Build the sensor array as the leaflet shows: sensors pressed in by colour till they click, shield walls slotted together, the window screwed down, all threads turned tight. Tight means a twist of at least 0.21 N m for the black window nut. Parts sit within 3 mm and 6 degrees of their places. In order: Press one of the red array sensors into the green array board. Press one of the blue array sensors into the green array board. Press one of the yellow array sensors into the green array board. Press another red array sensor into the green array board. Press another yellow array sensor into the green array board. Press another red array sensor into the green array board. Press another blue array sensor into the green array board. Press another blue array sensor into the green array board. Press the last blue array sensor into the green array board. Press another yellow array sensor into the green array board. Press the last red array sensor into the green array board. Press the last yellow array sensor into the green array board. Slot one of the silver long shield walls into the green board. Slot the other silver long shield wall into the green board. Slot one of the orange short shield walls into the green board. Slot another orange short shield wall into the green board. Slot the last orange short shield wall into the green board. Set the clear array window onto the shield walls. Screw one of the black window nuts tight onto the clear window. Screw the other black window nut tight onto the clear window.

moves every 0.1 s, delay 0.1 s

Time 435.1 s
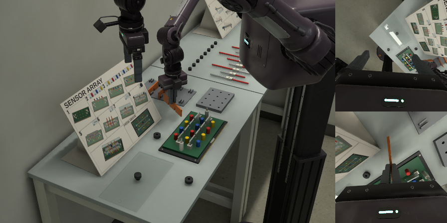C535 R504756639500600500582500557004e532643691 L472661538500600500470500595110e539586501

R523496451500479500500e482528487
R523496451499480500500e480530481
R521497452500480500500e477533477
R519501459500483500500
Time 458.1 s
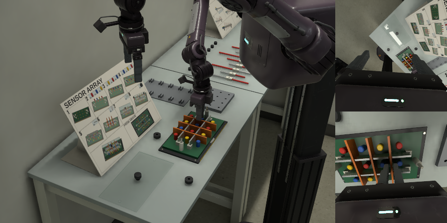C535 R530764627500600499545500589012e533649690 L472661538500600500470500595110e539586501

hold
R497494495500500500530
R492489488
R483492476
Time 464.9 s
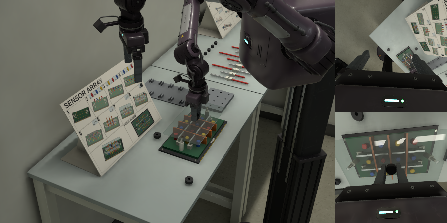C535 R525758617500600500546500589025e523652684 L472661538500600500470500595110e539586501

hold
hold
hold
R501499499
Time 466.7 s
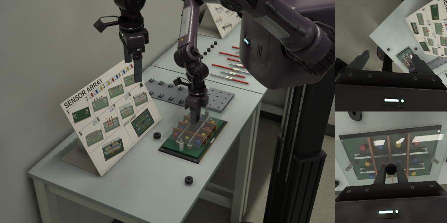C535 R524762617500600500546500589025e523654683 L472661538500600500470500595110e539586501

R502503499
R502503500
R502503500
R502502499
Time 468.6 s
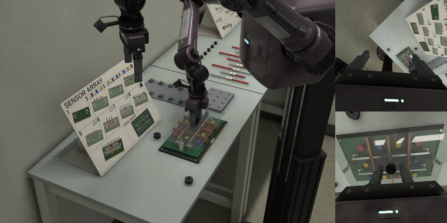C535 R525764617500600500546500589042e523655683 L472661538500600500470500595110e539586501

R500481494500494500500
R499480483500481500500
R498487468500465500500
R496493459500455500500
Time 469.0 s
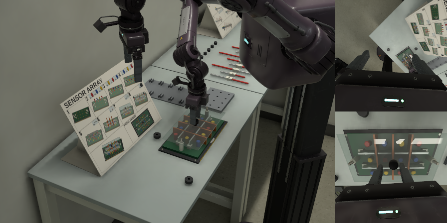C535 R524757612500600499526500597042e518658679 L472661539500600500470500595110e539586501

R495497457500452500500
R496499458500453501500e470517457
R497500459500453501500
R497499459500453500500
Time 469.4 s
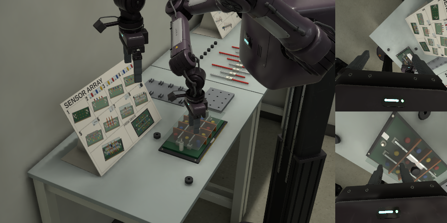C535 R522756593500600499455500589042e505666660 L472661538500600500470500595110e539586501

R497499459500453500500e474500451
R496499458500453500500e473491447
R495499458500453500500e476485446
R496499458500453500500e483487450
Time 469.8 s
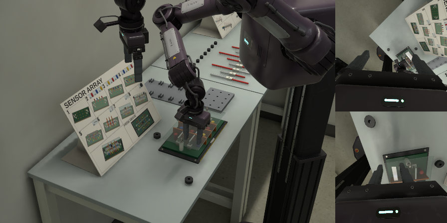C535 R519756575501600500407500537042e494664638 L472661538500600500470500595110e539585501

R496499458500452500500
R497501459500453500500
R497505460499453500500
R497518468499463500500
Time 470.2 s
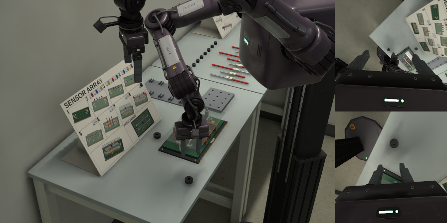C535 R517757557500600501406501466042e492661617 L472661538500600500470500595110e539585501

R498534480500478500500
R500535492500489500500e510519489
R501526499
R501514501
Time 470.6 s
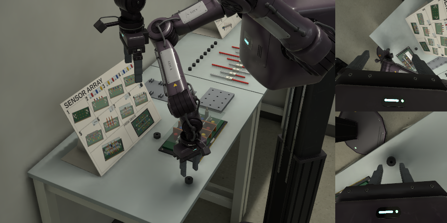C535 R516770549501600501421501439042e495667610 L472661538500600500470500595110e539585501

hold
hold
hold
hold
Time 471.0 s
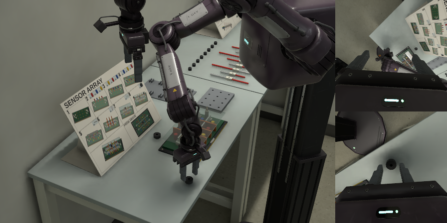C535 R516772549501600500421501439042e496667610 L472661538500600500470500595110e539585501

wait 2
R501500501
hold
R501499501
hold
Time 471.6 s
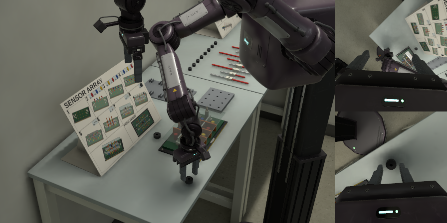C535 R516772549501600500421501439042e495667611 L472661538500600500470500595110e539585501

hold
R501506500
R501512500
R501513500
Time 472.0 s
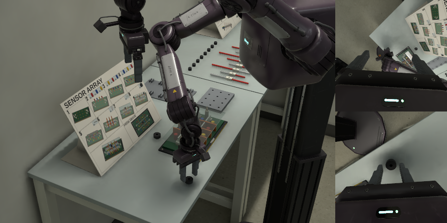C535 R516775549501600501421501439042e496668610 L472661538500600500470500595110e539585501

R501510500
R501505500
R501501500
hold
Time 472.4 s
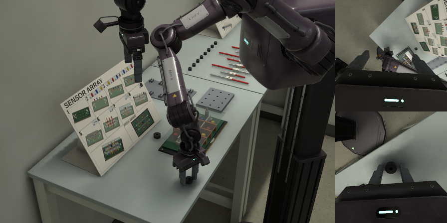C535 R516778549501600500421501439042e497670610 L472661538500600500470500595110e539585501

hold
R501500500500500501478
hold
hold
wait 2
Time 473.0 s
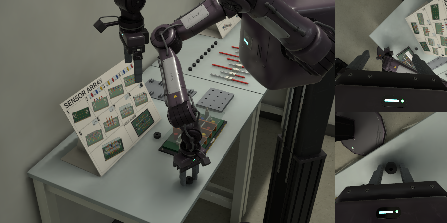C535 R516778549500600500421500439035e497670609 L472661538500600500470500595110e539585501

hold
hold
hold
R501496500
R501491500
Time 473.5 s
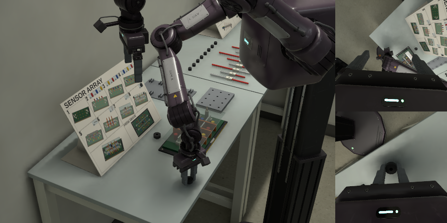C535 R516777549500600500421500439028e497670610 L472661538500600500470500595110e539585501

R500484505500499500500
R499479514500496500500
R498476525500492500500
R496475537500487499500
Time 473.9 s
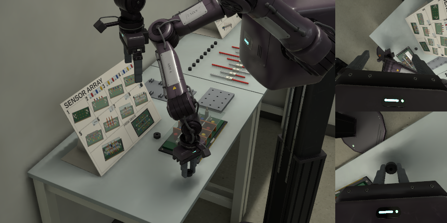C535 R515769555500600500425500434028e493664616 L472661538500600500470500595110e539585501

R495475544500485499500
R495475546500485500500
R494475545500484500500
R495475545500484500500
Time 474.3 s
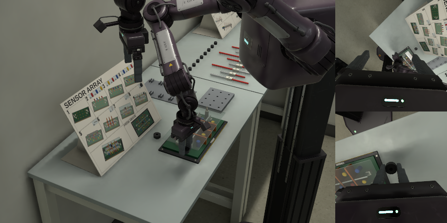C535 R512758575500600499443500418028e490653636 L472661538500600500470500595110e539585501

R496479541501486500500
R497487534501488500500
R498496522500492500500
R499503509
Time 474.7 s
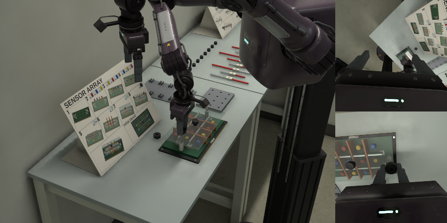C535 R510752590500600499458499409028e493645652 L472661539500600500470500595110e539585501

R500505501
R501503499501500500500
hold
hold
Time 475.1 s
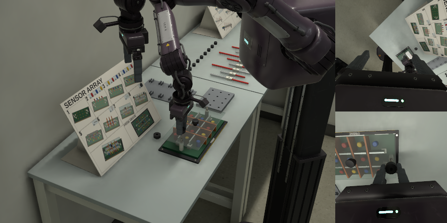C535 R510754590500600500459500409028e493646652 L472661538500600500470500595110e539585501

hold
hold
hold
R502499498
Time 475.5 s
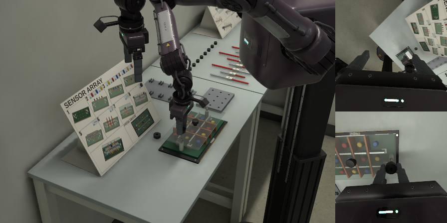C535 R510754590500600500459500409028e493646652 L472661539500600500470500595110e539585501

hold
hold
hold
hold
R501501500
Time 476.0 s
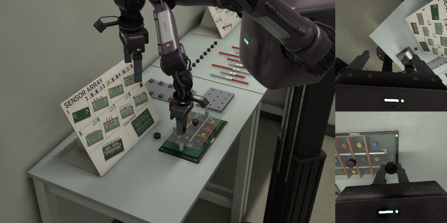C535 R510753590500600500459500409028e493646651 L472661538500600500470500595110e539585501

R501503500
R501504500
R502505499
R502505499
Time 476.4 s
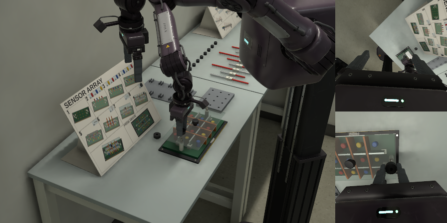C535 R510756590500600500459500409028e493647651 L472661538500600500470500595110e539585501

R501505499
R501505499
R501505500
R501505500
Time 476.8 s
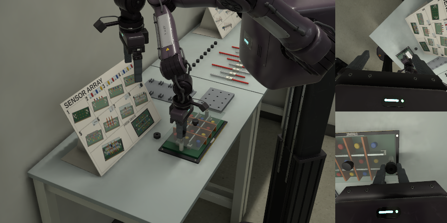C535 R510758590500600500459500409028e493648650 L472661538500600500470500595110e539585501

R501504500
R501504499
R501504499
R501503499
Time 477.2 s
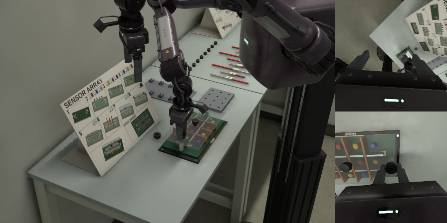C535 R510760590500600500459500409028e493649650 L472661538500600500470500595110e539585501

R502503499
R502504500
R502504500
R501504499
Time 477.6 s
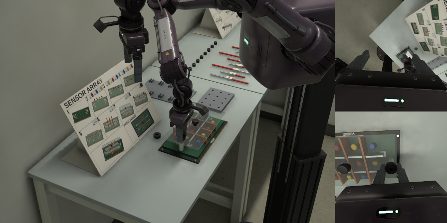C535 R510762590500600500459500409028e493651650 L472661538500600500470500595110e539585501

R501503499
R501499499
hold
hold
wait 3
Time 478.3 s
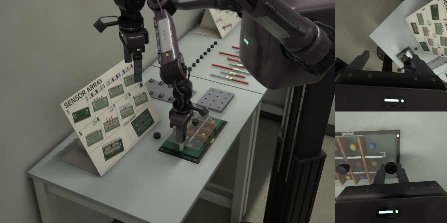C535 R510763590500600500459500409028e493651649 L472661538500600500470500595110e539585501

R502499500500523500500
R502499500500546500500
R502499500500553500500
R502499500500554500500
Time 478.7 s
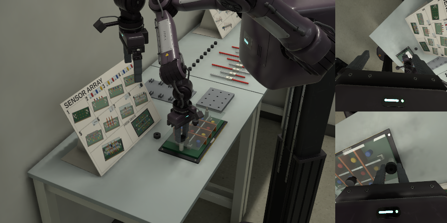C535 R510763590500600500418500443028e496654652 L472661538500600500470500595110e539585501

R502499500500554500500
R502499499500554500500
R502499499500554500500
R502499499500554500500e505508503
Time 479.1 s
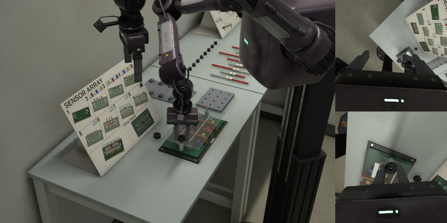C535 R510763590500600500403500523028e499659655 L472661538500600500470500595110e539585501

R502499499500554500500
R502499499500554500500
R502499499500554500500
R502499499500554500500
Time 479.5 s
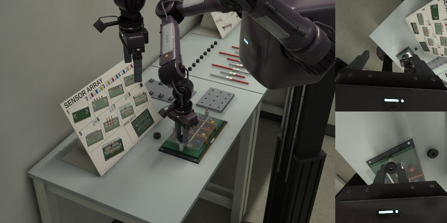C535 R511763590500600500450500587028e502663657 L472661538500600500470500595110e539585501

R502499499500554500500e505507502
R502499499500554500500
R502499499500554500500
R502499499500554500500
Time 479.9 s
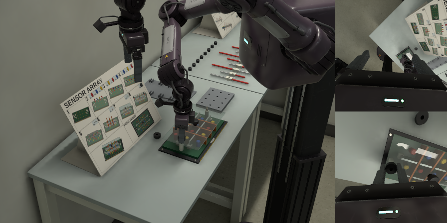C535 R511763590500600500530500595028e505666659 L472661538500600500470500595110e539585501

R502499499500554500500
R501499499500554500500e504505501
R501499499500554500500
R501499499500554500500
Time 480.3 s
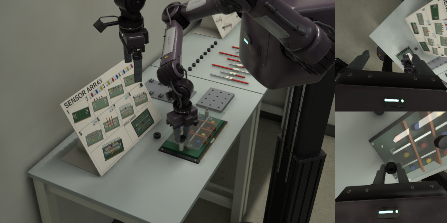C535 R510763590500600500590500543028e507669660 L472661538500600500470500595110e539585501

R501499499500554500500
R501499499500554500500
R501499499500555500500
R501500500500554500500e504505501
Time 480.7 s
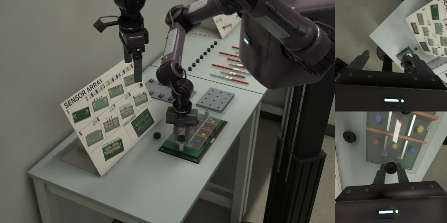C535 R510763590500600500593500462028e511673661 L472661538500600500470500595110e539585501

R501500500500554500500
R501500500500554500500
R501500500500554500500
R501500500500550500500
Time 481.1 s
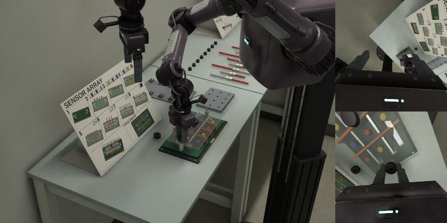C535 R510763590500600500535500406028e514676662 L472661538500600500470500595110e539586501

R501499500500532500500
hold
hold
hold
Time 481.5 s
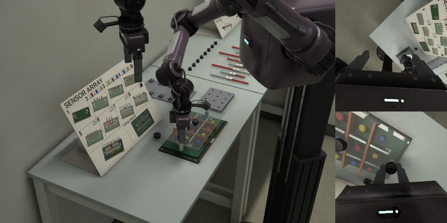C535 R510763590500600499508499400028e515677662 L472661538500600500470500595110e539586501

R501499500500500500510
hold
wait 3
R502500499
R502500499500487500500
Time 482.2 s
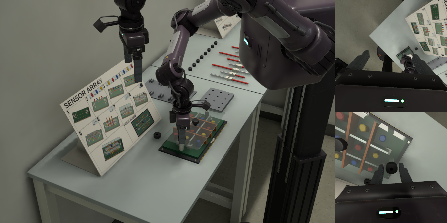C535 R510763590500600499508499400038e515677662 L472661538500600500470500595110e539586501

R502499499500464500500e492493497
R501499499500448501500
R501499499500443501500
R502499500501442500500
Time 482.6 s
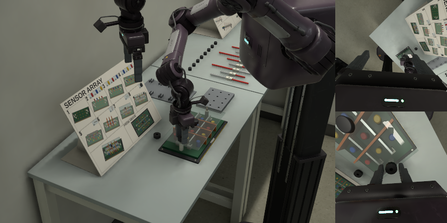C535 R510763590500600499552499415038e513674662 L472661538500600500470500595110e539585501

R501499499500442500500
R501500499500443500500
R502499500500443500500e490491496
R502499499500442500500
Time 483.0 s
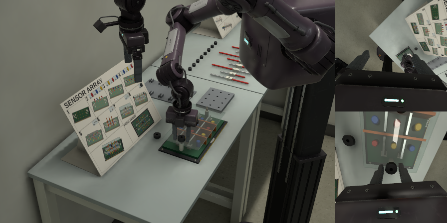C535 R510763590500600500600500496038e509671661 L472661538500600500470500595110e539586501

R501499499500442500500
R501499499500442500500
R501499500500443500500
R502499500500443500500
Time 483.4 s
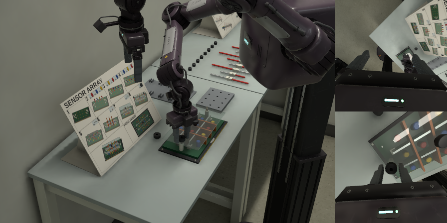C535 R510763590501600500566499575038e506668659 L472661538500600500470500595110e539586501

R502499499500443501500e491490495
R501499499500443501500
R501499499500442500500
R501500499500442500500
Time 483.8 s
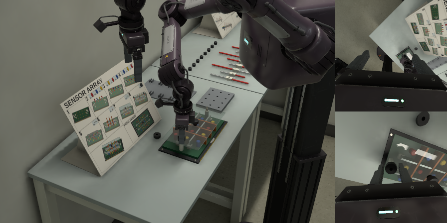C535 R510763590500600501485499599038e502664657 L472661538500600500470500595110e539585501

R501500499500443500500
R502499500500443500500
R501499500500442500500e491488494
R501499500500442500500
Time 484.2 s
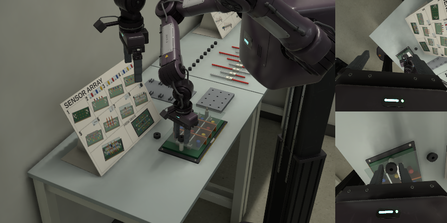C535 R511763590500600500414500551038e499660655 L472661538500600500470500595110e539585501

R501499499500443500500
R502499499500456500500
R502499499500479500500
hold
